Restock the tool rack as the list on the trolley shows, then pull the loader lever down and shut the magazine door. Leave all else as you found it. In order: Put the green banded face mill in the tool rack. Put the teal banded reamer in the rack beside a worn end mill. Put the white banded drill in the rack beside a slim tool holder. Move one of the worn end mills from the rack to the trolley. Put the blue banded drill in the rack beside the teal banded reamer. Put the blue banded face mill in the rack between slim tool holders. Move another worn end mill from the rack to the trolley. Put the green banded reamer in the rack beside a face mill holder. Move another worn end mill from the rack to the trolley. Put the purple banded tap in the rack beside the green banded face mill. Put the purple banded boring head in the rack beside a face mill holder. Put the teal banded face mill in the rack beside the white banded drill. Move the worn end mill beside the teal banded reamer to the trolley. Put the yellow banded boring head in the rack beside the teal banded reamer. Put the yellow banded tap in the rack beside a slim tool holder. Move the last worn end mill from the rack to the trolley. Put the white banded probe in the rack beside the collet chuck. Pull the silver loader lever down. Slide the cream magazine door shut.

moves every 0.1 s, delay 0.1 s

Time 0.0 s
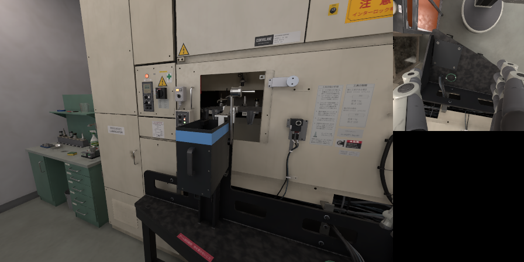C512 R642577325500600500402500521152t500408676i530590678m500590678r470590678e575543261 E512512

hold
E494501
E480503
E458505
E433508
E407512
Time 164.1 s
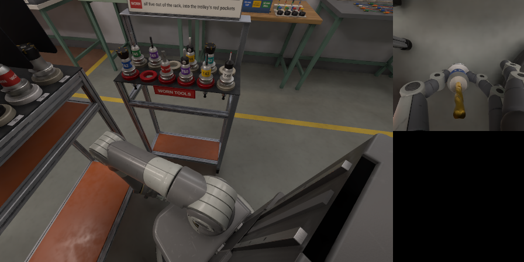C552 R431786341510597521591500458031t500471675i530596676m500526677r470595676e424621324 E460552

R500500502487500506500
R500500501487500506500
R501500502490500505500
R501500501493500504500
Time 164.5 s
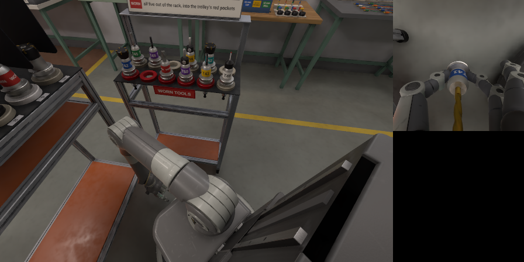C552 R431786341503600504591499458031t500471675i530596676m500525677r470595676e434619340 E460552

hold
hold
hold
hold
R500499500
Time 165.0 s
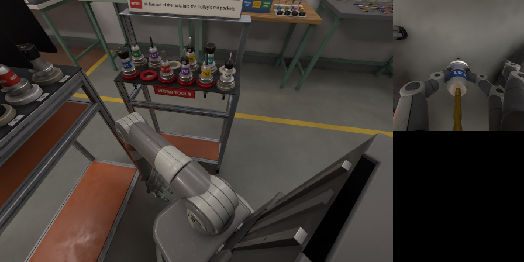C552 R431786341500600500591500458031t500471675i530596676m500525677r470595676e439619346 E460552

R500497500
hold
R499500500t500519493i500499500m500470487
Rt500507498m500489497
Rt500499500i500501500m500501500
Rt500498500i500501500m500502500
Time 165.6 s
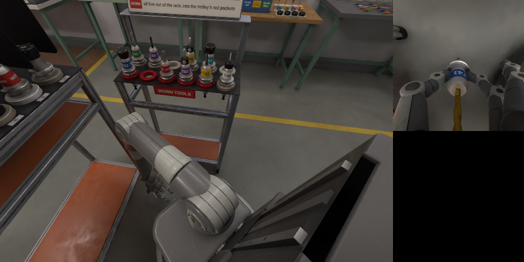C552 R431786341500600500591500458033t500470675i530595676m500526678r470595676e439619346 E460552

Rt500497500m500503500
Rt500496500m500503500
Rt500489500i500514492m500511500r500514492
Rt500492500i500521487m500510500r500517491
Ri500520487m500507500r500517490
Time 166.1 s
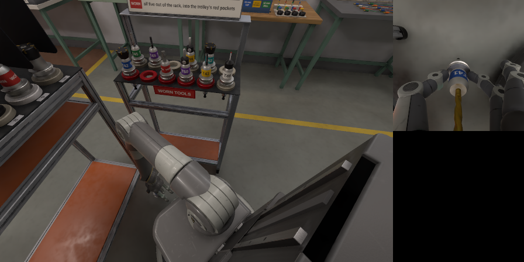C552 R431786341500600500591500458043t500465675i530598675m500531678r470597675e440619346 E460552

Ri500515489r500515490
Ri500510492r500513490
Ri500507494r500510492
Rr500506495
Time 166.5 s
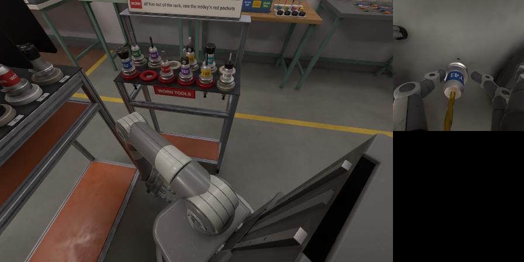C552 R431786341500600500591500458055t500460675i530620661m500538678r470618662e440619346 E460552

Ri500502498
hold
hold
hold
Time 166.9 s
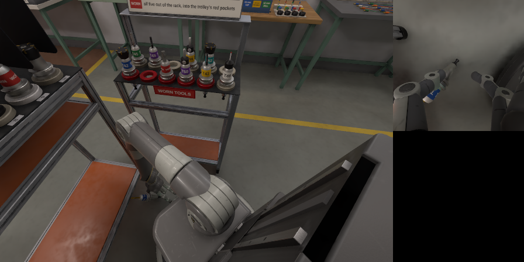C552 R431786341500600500591500458055t500460675i530624657m500538678r470624657e440619346 E460552

hold
hold
hold
hold
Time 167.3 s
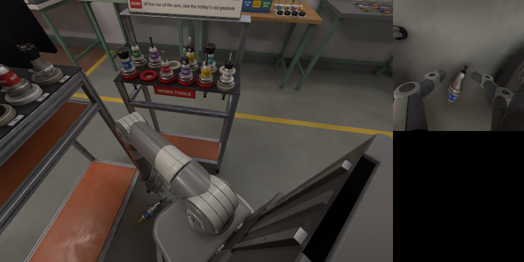C552 R431786341500600500591500458055t500460675i530624657m500538678r470624657e440619346 E460552

hold
R500501500
hold
hold
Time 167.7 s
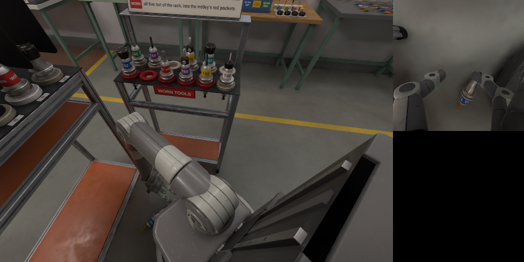C552 R431786341500600500591500458055t500460675i530624657m500538678r470624657e440619346 E460552

hold
hold
hold
hold
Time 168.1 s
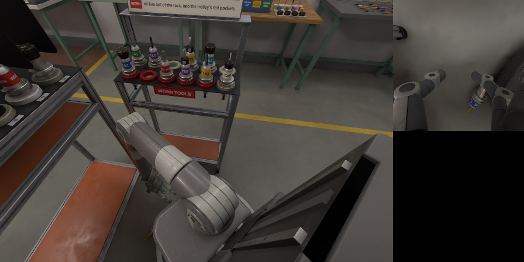C552 R431787341500600500591500458055t500460675i530624657m500538678r470624657e440619346 E460552

hold
hold
hold
hold
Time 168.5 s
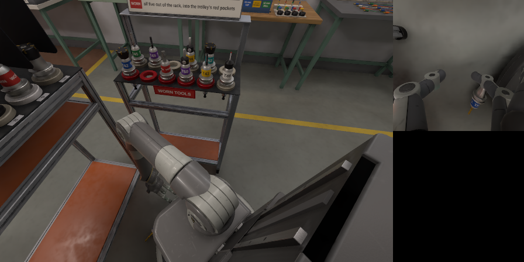C552 R431787341500600500591500458055t500460675i530624657m500538678r470624657e440619346 E460552

hold
hold
hold
hold
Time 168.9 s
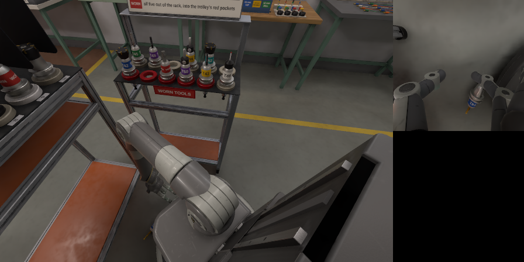C552 R431787341500600500591500458055t500460675i530624657m500538678r470624657e440619346 E460552

hold
hold
hold
hold
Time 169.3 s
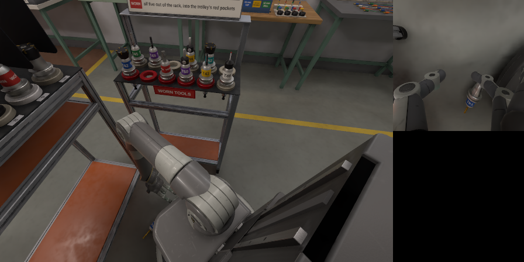C552 R431787341500600500591500458055t500460675i530624657m500538678r470624657e440619346 E460552

hold
hold
hold
R500491500
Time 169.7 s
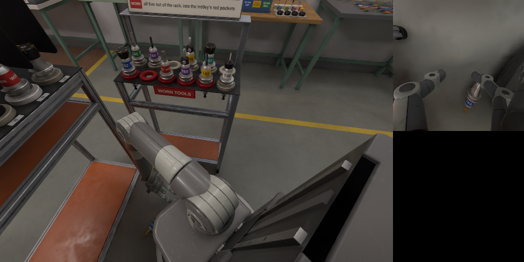C552 R431787341500600500591500458055t500460675i530624657m500538678r470624657e440619346 E460552

R500480500
R501464500
R502452500500501500500t500499500m500501500
R503441500500504500500
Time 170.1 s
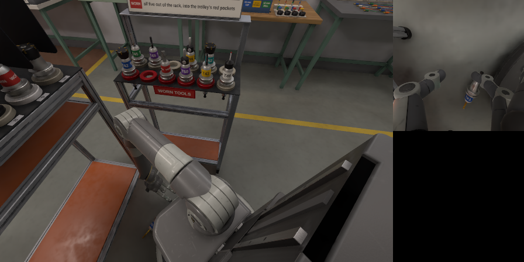C552 R432778341500600500591500458055t500460675i530624657m500538678r470624657e440610346 E460552

R505436500500506499500t500498500
R507434500500506499500m500501500
R507434499499507500500m500501500
R507434499499507500500
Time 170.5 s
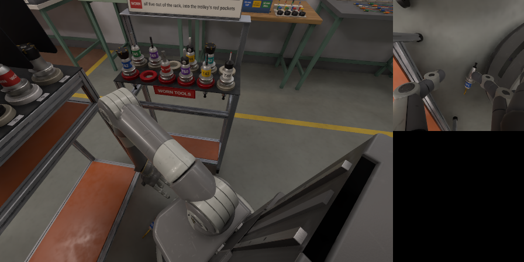C552 R433750341500600501588501452057t500459675i530624657m500539678r470624657e442583338 E460552

R507434499499506499500t500498500m500502500e497444434
R507434499500506499500
R507435499500507499500
R506439499500506499500
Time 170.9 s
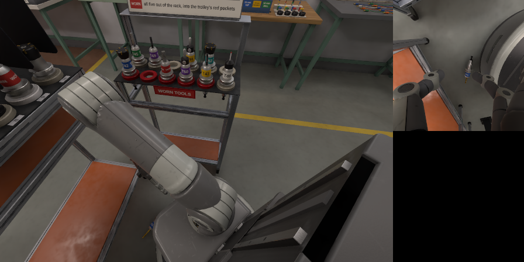C552 R437721341499600500582501443060t500457675i530624657m500540678r470624657e445557314 E460552

R505447499499505499500
R504461500499504499500
R503475500500503498500
R501488500
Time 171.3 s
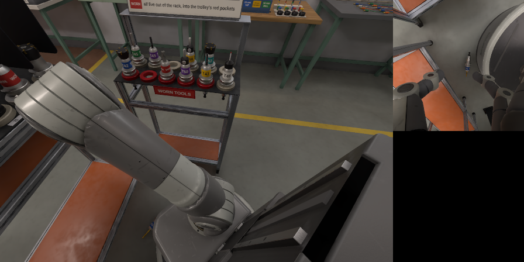C552 R439698341499600500578501437061t500457675i530624657m500541678r470624657e454543295 E460552

hold
hold
R500500501500500500500
hold
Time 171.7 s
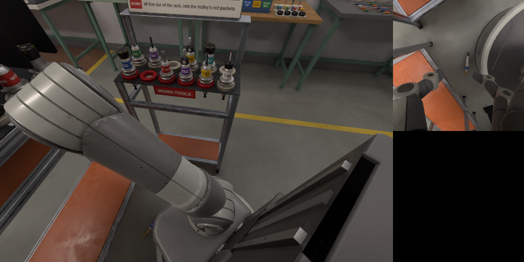C552 R439695340500600500577500436061t500457675i530624657m500541678r470624657e455541292 E460552

hold
R500503500e501503501
R500509500e501509501
R500515500e501515500
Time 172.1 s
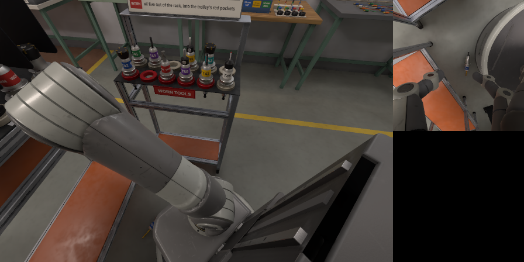C552 R439695341500600500577500436061t500457675i530624657m500541678r470624657e455541293 E460552

R500520500e500520500
R500525500e498523502
R500526500e497524503
R500524500e498523502
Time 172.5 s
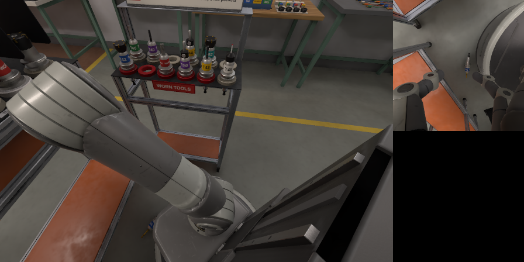C552 R439696341500600500577500436061t500457675i530624657m500541678r470624657e454542293 E460552

R500521500e500521501
R500520500e500520500
R500519500e501519499
R500519500e501520499
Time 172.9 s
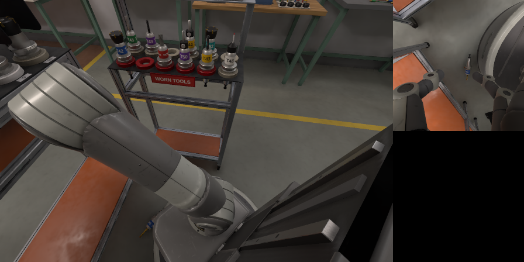C552 R439697341500600500577500436061t500457675i530624657m500541678r470624657e454542294 E460552

R500521500e500521500
R500521500e500521500
R500520500e501520500
R500520500e501520500
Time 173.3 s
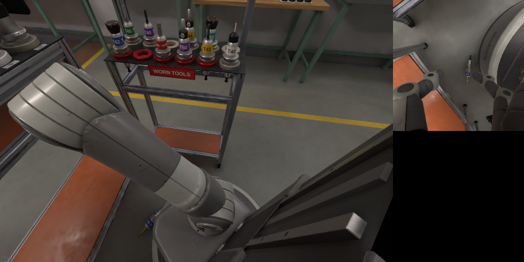C552 R439697341500600500577500436061t500457675i530624657m500541678r470624657e454542294 E460552

R500521500e500521500
R500519500e501520499
R500515500e503517496
R500509500e504512496
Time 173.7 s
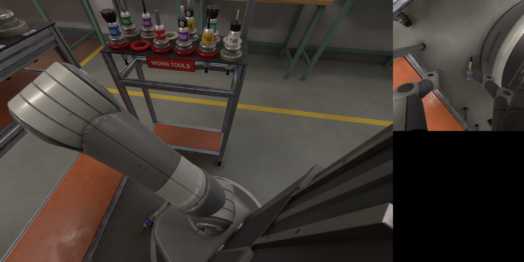C552 R439697341500600500577500436061t500457675i530624657m500541678r470624657e454542294 E460552

Re502505498
hold
hold
hold
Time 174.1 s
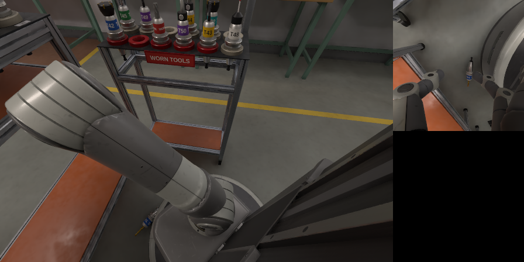C552 R439695341500600500577500436061t500457675i530624657m500541678r470624657e455541292 E460552

hold
B500500501
B500500505
B500500512
B500500520
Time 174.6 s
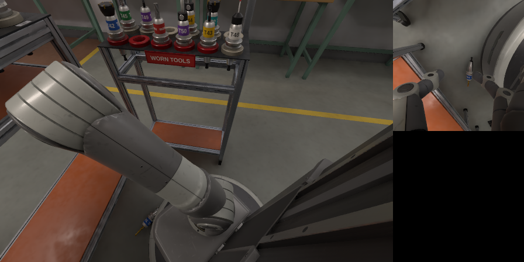C552 R439695341500600500577500436061t500457675i530624657m500541678r470624657e455541293 E460552

B500500527
B500500534
R500500499 B500500541
B500500547
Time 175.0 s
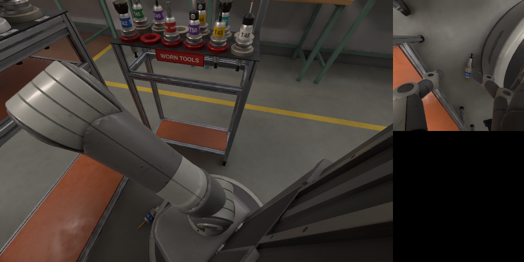C552 R439695341500600500577500436061t500457675i530624657m500541678r470624657e455541293 E460552

B500500553
B500500559
B500500564
B500500568
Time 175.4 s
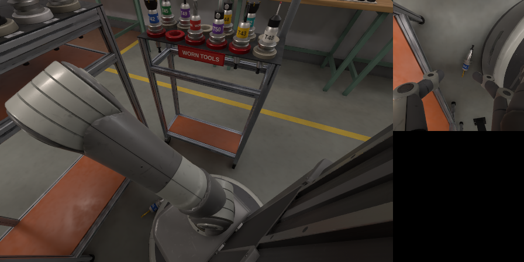C552 R439695340500600500577500436061t500457675i530624657m500541678r470624657e455541292 E460552

B500500572
R499500500 B500500576
B500500579
B501500581
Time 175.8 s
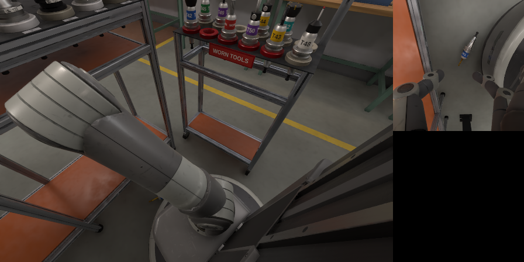C552 R439695340500600500577500436061t500457675i530624657m500541678r470624657e455541292 E460552

B501500582
B500500583
B500499583
B500499581
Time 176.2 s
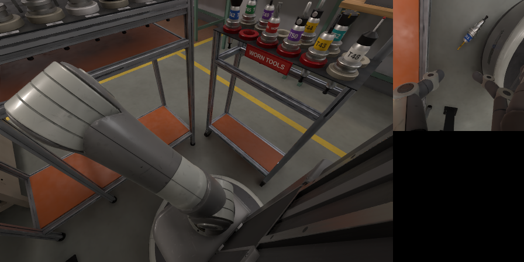C552 R439695340500600500577500436061t500457675i530624657m500541678r470624657e455541292 E460552

B501499581
B501499579
B500499576
B500499572
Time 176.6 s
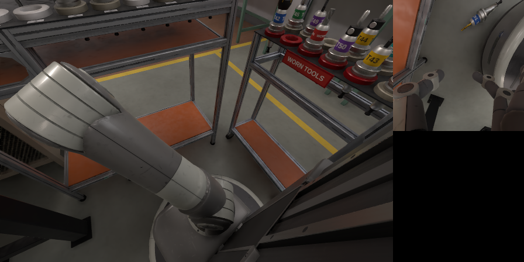C552 R439695340500600500577500436061t500457675i530624657m500541678r470624657e455541292 E460552

B500499568
B501499564
B501499559
B501499553
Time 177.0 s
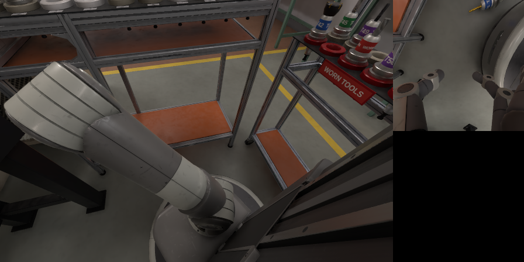C552 R439695340500600500577500436061t500457675i530624657m500541678r470624657e455541292 E460552

R501500500 B500499547
B500499541
B501499534
B501499526
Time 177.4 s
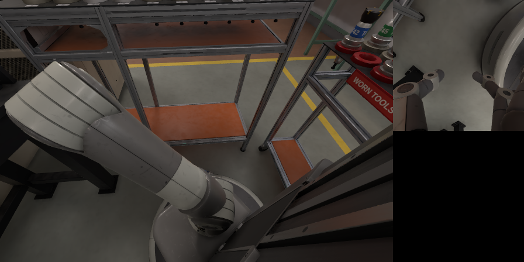C552 R439695340500600500577500436061t500457675i530624657m500541678r470624657e455541293 E460552

B500499520
B500499512
R500500501
B499499495
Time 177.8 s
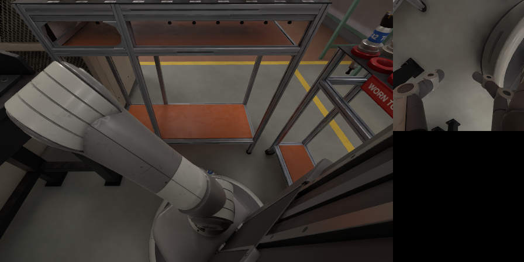C552 R439695340500600500577500436061t500457675i530624657m500541678r470624657e455541293 E460552

B496499485
B493499472
R501500500 B490499459
B487500448
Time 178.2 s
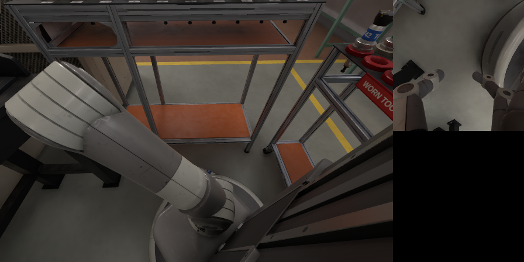C552 R439695341500600500577500436061t500457675i530624657m500541678r470624657e455541293 E460552

R501500501 B484500438
B481500430
B479501422
B478501415
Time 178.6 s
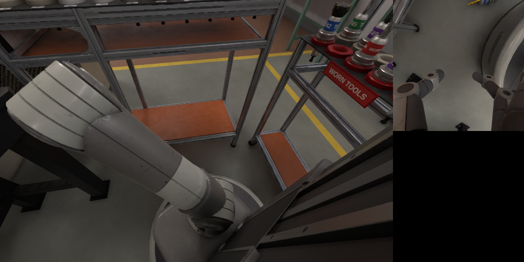C552 R439695341500600500577500436061t500457675i530624657m500541678r470624657e455541293 E460552

B477501412
B476502410
B476502409
B477502412
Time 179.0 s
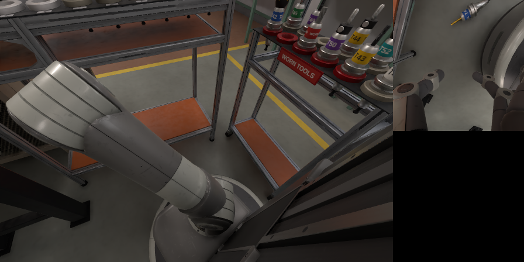C552 R439695341500600500577500436061t500457675i530624657m500541678r470624657e455541293 E460552

B478502416
B479502421
B481502429
B483501438
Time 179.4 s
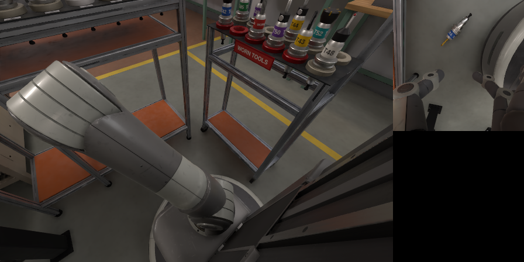C552 R439695341500600500577500436061t500457675i530624657m500541678r470624657e455541293 E460552

B486501448
B489501458
R500500500 B492501470
B495501483
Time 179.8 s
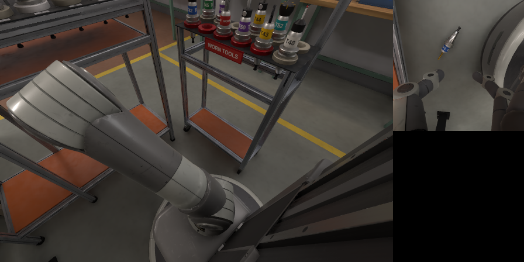C552 R439695341500600500577500436061t500457675i530624657m500541678r470624657e455541293 E460552

R499500499
hold
hold
hold
